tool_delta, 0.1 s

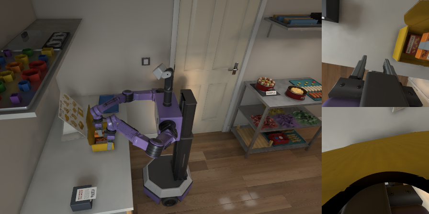R -425 1118 1129, 0 100 0, -18 0 98, 54. L -316 1056 948, -21 98 -6, -18 2 98, 50. Base. Camera 2019, 2 60 80, 100 -4 0

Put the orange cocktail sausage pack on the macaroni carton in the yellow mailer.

R500500502500500500497 L500500500 B500500500
